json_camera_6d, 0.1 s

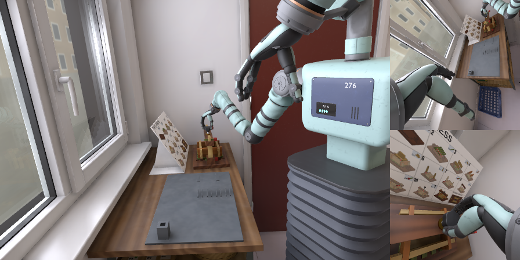R 73 -14 1395, 8 96 26, -75 -11 65, 35, tips 13 15 104, 18 63 105, 3 63 106. L 128 -60 416, 8 96 27, 71 13 -69, 81, tips 13 10 103, 18 -89 104, 3 -90 105. Base. Camera 557, -8 -96 -27
{"right": {"position": [0.073, -0.014, 1.395], "rotation": [-0.659, 0.245, -0.711, -0.748, -0.114, 0.654], "gripper": 0.035, "thumb": [0.013, 0.015, 0.104], "index": [0.018, 0.063, 0.105], "middle": [0.003, 0.063, 0.106]}, "left": {"position": [0.128, -0.060, 0.416], "rotation": [0.696, -0.245, 0.675, 0.714, 0.131, -0.688], "gripper": 0.081, "thumb": [0.013, 0.010, 0.103], "index": [0.018, -0.089, 0.104], "middle": [0.003, -0.090, 0.105]}, "base": [0.000, 0.000, 0.000]}

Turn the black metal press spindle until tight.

{"right": {"position": [0.073, -0.013, 1.397], "rotation": [-0.930, 0.170, -0.327, -0.359, -0.218, 0.908], "gripper": 0.021, "thumb": [0.014, 0.022, 0.104], "index": [0.018, 0.059, 0.104], "middle": [0.004, 0.059, 0.104]}, "left": {"position": [0.128, -0.060, 0.416], "rotation": [0.696, -0.245, 0.675, 0.714, 0.131, -0.688], "gripper": 0.081, "thumb": [0.013, 0.010, 0.103], "index": [0.018, -0.089, 0.104], "middle": [0.003, -0.090, 0.105]}, "base": [0.000, 0.000, 0.000]}
